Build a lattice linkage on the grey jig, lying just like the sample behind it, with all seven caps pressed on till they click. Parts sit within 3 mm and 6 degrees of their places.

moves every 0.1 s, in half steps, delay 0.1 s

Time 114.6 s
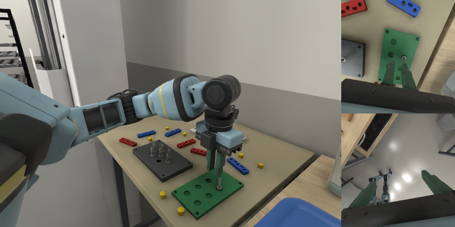C521 R524522159499600500500500400110e456483127 L529577357499600500559500419017e465545394

L505502496
hold
hold
L500514500
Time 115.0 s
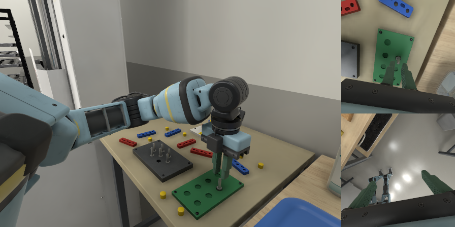C521 R524522159499600500500500400110e456483127 L531577355500600500559500419017e468547392

L500526500
L500528500
L500522500
L500514500
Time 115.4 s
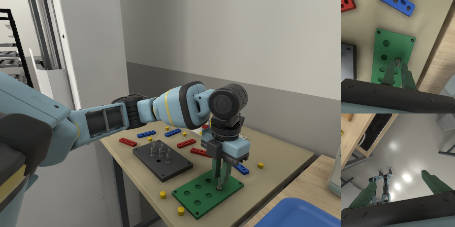C521 R524522159499600500500500400110e456483127 L531582355499600500559500419017e467548392

L500506500500500500483
hold
hold
hold
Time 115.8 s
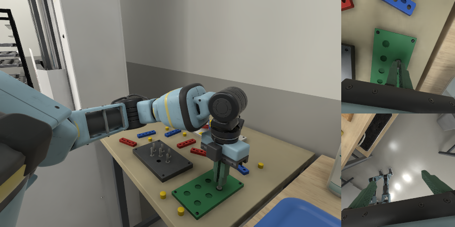C521 R524522159499600501500501400110e456483127 L531583355500600500559500419006e467548393

L500496500
L500480500
L498460501
L487444510e495474507
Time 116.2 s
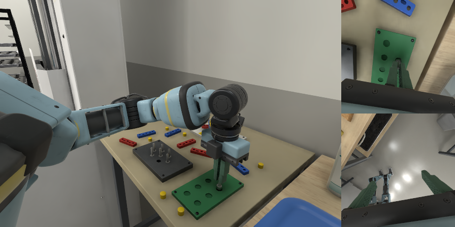C521 R524522159499600500500500400110e456483127 L531580355500600500559500419006e467548392

L471442521e475456517
L442462543e431448532
L416486561e387444538
L400496574
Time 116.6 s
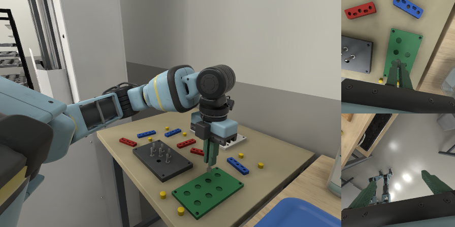C521 R524522159499600501500501400110e456483127 L522571362500600500559500419006e461540396

L394498576
L394498576
L399500572
L417510560
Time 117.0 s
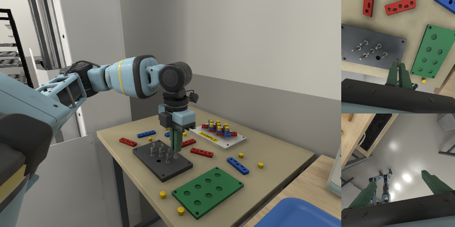C521 R524522159499600501500501400110e456483127 L499571378500600500559500419006e430523400

L438524544
L466536524
L487540510
L497528502
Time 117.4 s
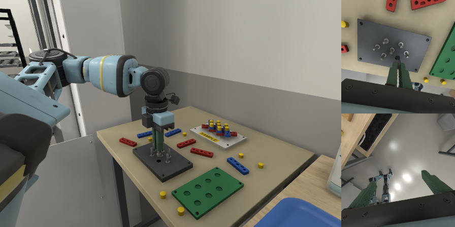C521 R524522159499600501500501400110e456483127 L488576385500600500559500419006e413513395

hold
hold
hold
L503502500
L503506500
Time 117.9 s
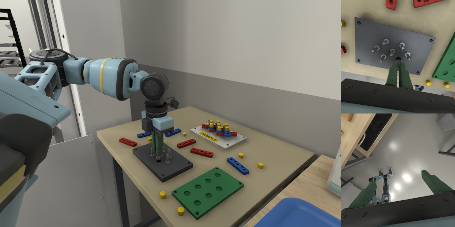C521 R524522159499600501500501400110e456483127 L488579386500600500559500419006e413513395

L500510500
L499514498
L499514498
L500512500
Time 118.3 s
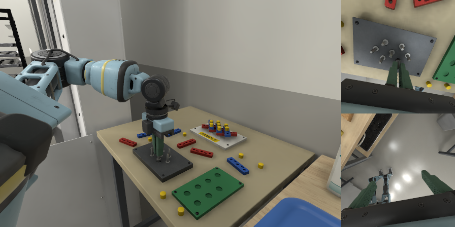C521 R524522159499600500500500400110e456483127 L488581386500600500559500419006e413513395

hold
L500502500
hold
hold
L500500500500500500511
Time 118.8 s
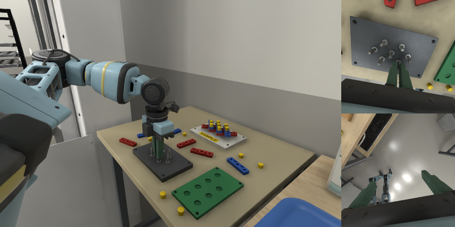C521 R524522159499600500500500400110e456483127 L488582386500600500559500419006e414513395

hold
hold
hold
L500492500
L500480500
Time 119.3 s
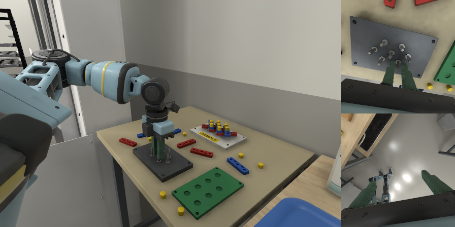C521 R524522159499600500500500400110e456483127 L488582386500600500559500419017e414513395

L493472508500496500500
L483474521500492500500
L464482541500486500540e458486482
L441492564500478500540e441482473
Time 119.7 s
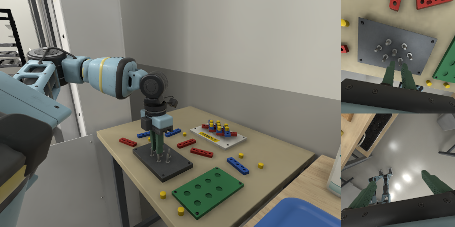C521 R524522159499600501500501400110e456483127 L487578387500600500561500421017e411511394

L426498581500476500540e436480467
L421498588500476500540e440482466
L421500588500476500540e450486468
L421500588500476500527e459492474
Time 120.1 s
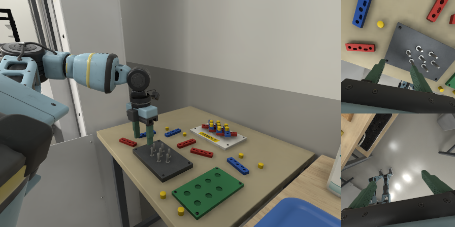C521 R524522159499600501500501400110e456483127 L472576403500600500573500432069e398508387

L430508579501480502500e471498482
L444522562503486500500
L465532540
L483536521
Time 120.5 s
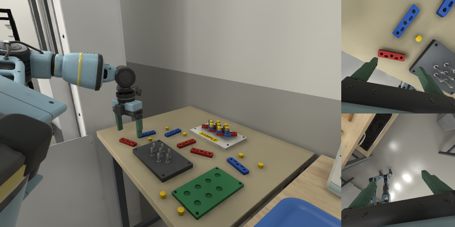C521 R524522159499600501500501400110e456483127 L457579419500600500582500443096e392507383

L495528507
L500514500
hold
hold
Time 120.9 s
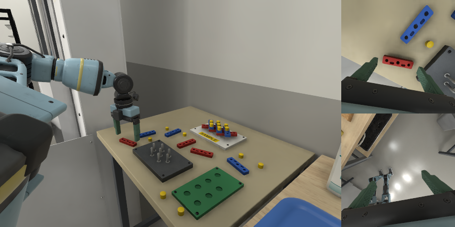C521 R524522159499600501500501400110e456483127 L455584422500600500583500444096e392508384

hold
L500514500
L497528500
L497530500
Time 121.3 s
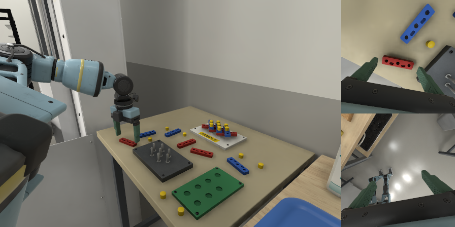C521 R524522159499600501500501400110e456483127 L455586422500600500583500444096e392509384

L500524500500498500460
L500514500500498500460
L500504500500500500460
L500500500500500500490
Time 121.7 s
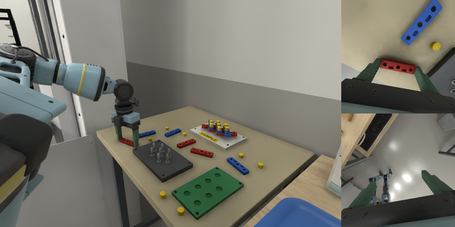C521 R524522159499600500500500400110e456483127 L455591422500600500583500444081e393510385

L500496500500500500490
L500482500500500500490
L500464500
L503450498500502500500e492494493
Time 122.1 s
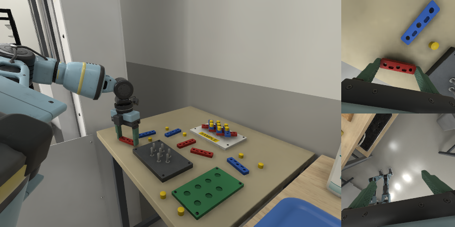C521 R524522159499600500500500400110e456483127 L455588422500600500583500444081e392509385

L508446494500508500500
L513456490500520500500
L517470486498534501500
L524482481498552501500
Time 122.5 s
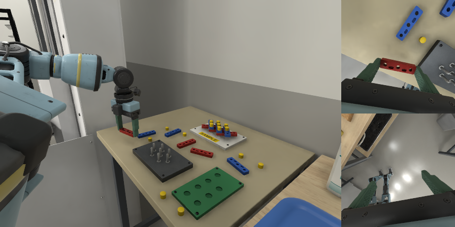C521 R524522159499600500500500400110e456483127 L457578420500600500577500436081e391507383

L527490476500566500500
L533494471499578498500
L538496467499586498500e514520514
L541500465500590500500e516522518
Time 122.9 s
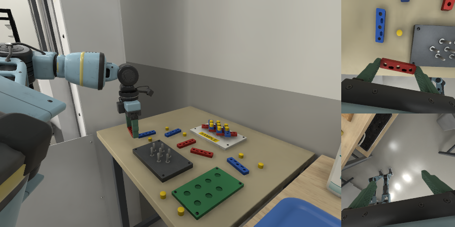C521 R524522159499600500500500400110e456483127 L463576415500600500535500406081e393508385

L543502464500592500500e522520518
L543500464500592500500e525516519
L543500464500590500500e528516519
L543500464499590498500e529516518
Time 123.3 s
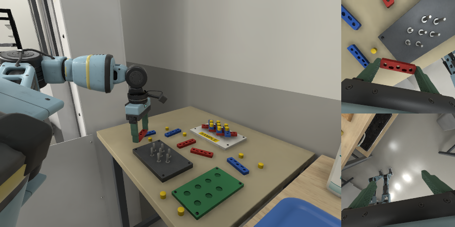C521 R524521159499600500500500400110e456483127 L472576407500600500468500405081e397513388

L543500464497592500500e532518518
L541500465500592500500e535518518
L541500465500590500500
L538502467500586500500
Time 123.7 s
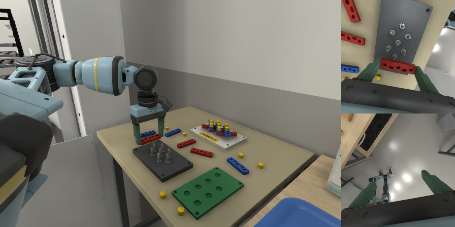C521 R524521159499600500500501400110e456483127 L481576400500600500416500446081e404516392

L533502471500582500500
L527502476499570498500
L521504481499556498500
L513506490500538500500
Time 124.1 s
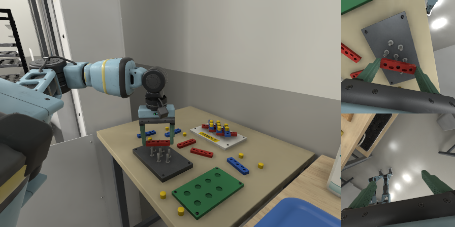C521 R524522159499600500500500400110e456483127 L488576394500600500400500500081e411518395

L508506494500524500500e508510504
hold
L500500500500504500500
hold
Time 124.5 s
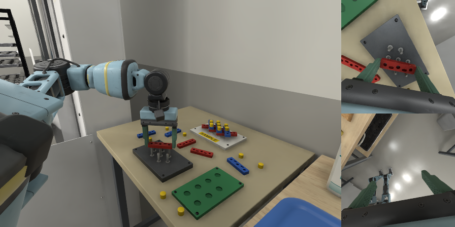C521 R524522159499600500500500400110e456483127 L489577393500600500401500515081e413520396

hold
L500504500
L500508500
L500512500
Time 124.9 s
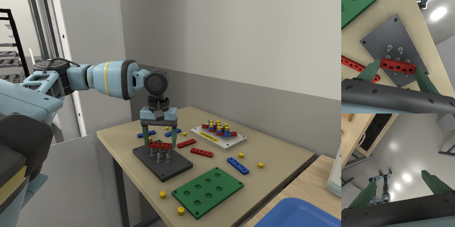C521 R524522159499600501500501400110e456483127 L489578393500600500401500516081e413520396

L500516500
L500520500
L499522498
L499524498
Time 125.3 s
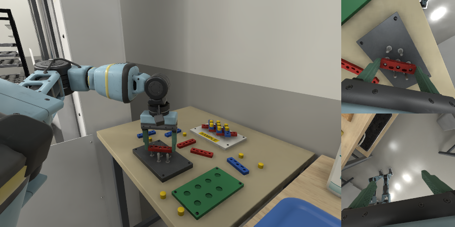C521 R524522159499600500500500400110e456483127 L489581393500600500401500516081e413520396

L500524500
L500520500
L500514500
hold
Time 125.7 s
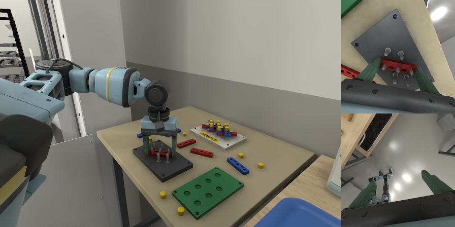C521 R524522159499600500500500400110e456483127 L489586393500600500401500516081e413520396

L500502500
hold
hold
L500502500500500500511
hold
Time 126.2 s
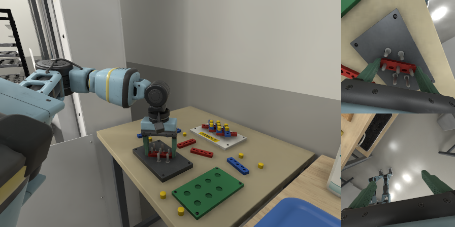C521 R524522159499600501500501400110e456483127 L489586393500600500401500516081e413520396

hold
hold
L500490500
L500472500
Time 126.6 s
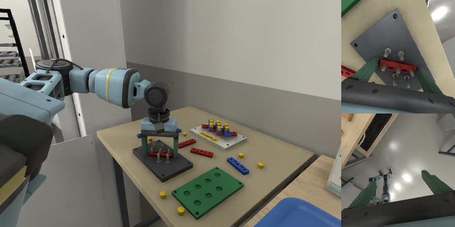C521 R524522159499600500500500400110e456483127 L489587393500600500401500516092e413520396

L502460503500496500500
L506456508500488500500
L524466524498472501504
L548482548498450501500e548524516
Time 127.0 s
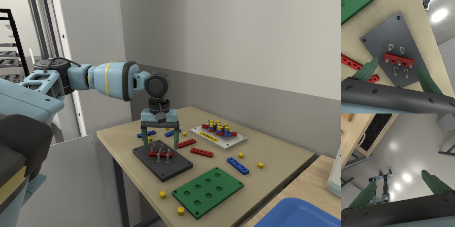C521 R524522159499600501500501400110e456483127 L490578394501600500400500509094e413519396

L571494571501434502500
L584500584503426500500
L580510579503436500500
L568522566502452499500
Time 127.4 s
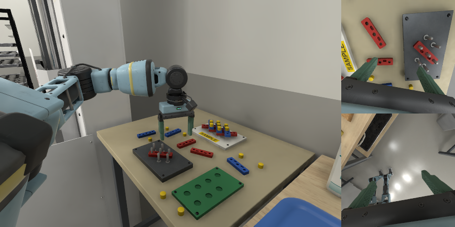C521 R524522159499600500500500400110e456483127 L505577409500600500408500462096e427525400

L546532545502472499500
L523538525502488499500
L507532509
hold
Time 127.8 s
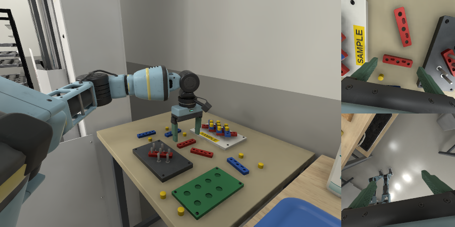C521 R524522159499600500500500400110e456483127 L514583418500600500416500446096e439530400

L500504500
hold
hold
L498512501
L497524500
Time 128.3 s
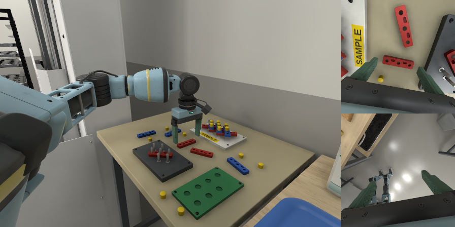C521 R524522159499600501500501400110e456483127 L514585418500600500416500446096e439530400

L499528498
L500522500500498500460
L500512500500498500460
L500504500500500500460
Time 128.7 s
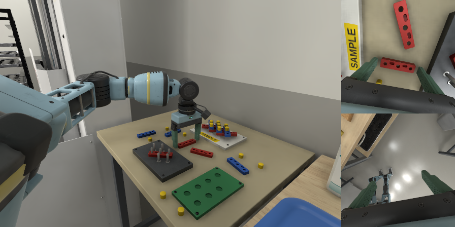C521 R524522159499600500500500400110e456483127 L514590418500600500416500446091e439531400

L500500500500500500490
L500496500500500500490
L500478500500500500490
L500458500
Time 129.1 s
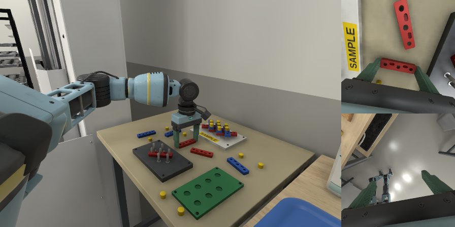C521 R524522159499600500500500400110e456483127 L513589418500600500416500445081e439531400

L498448494500496500500
L494450489500488500500
L492460483500470500500
L489474476500450500500
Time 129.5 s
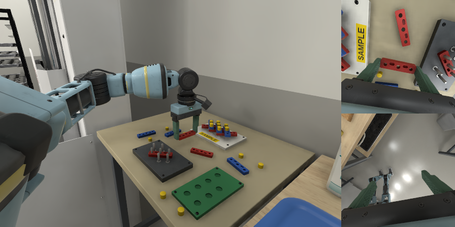C521 R524522159499600500500500400110e456483127 L513579416500600500420500440081e438530400

L482484468500430500500
L477492462498414501500
L474496454498406501500e472492500
L473498450500402500500
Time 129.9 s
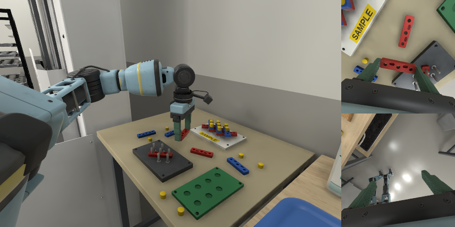C521 R524522159499600500500500400110e456483127 L509576409500600500463500407081e433527400

L473500447500400500500
L471502447498400501500
L471500447498400501500
L472498448500402500500
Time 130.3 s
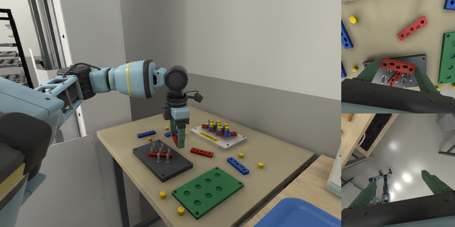C521 R524522159499600500500500400110e456483127 L503576398500600500535500406081e427525400

L474500451500402500500e476494496
L477500457500402500500e479496496
L480502465500412500500e485496497
L483504472500428500500
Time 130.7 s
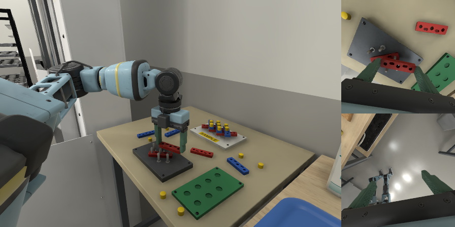C521 R524522159499600501500501400110e456483127 L497576388500600501588500453081e422523399

L491506482498450501500
L494506489498470501500
L499502496500486500500
hold
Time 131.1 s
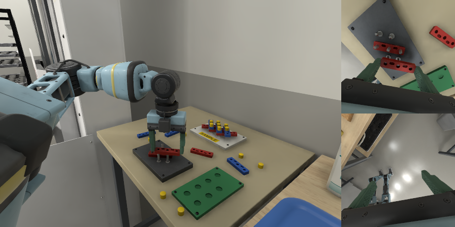C521 R524522159499600500500500400110e456483127 L496577384500600500599500483081e420522398

L500500500
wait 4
L500506500
L500512500
L499518498
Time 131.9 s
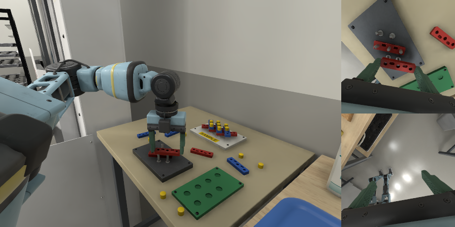C521 R524522159499600500500500400110e456483127 L496578384500600500599500484081e420521398

L499522498
L500524500
L500524500
L500520500
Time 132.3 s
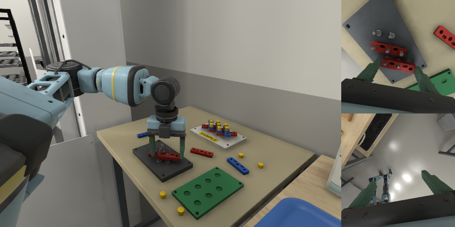C521 R524522159499600501500501400110e456483127 L495582384500600500599500484081e420521398

L500514500
L500508500
hold
L498502501500500500500
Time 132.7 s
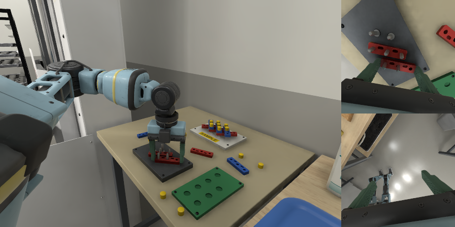C521 R524522159499600501500501400110e456483127 L496585384500600500599500484081e421521398

hold
L500502500500500500511
L500502500
hold
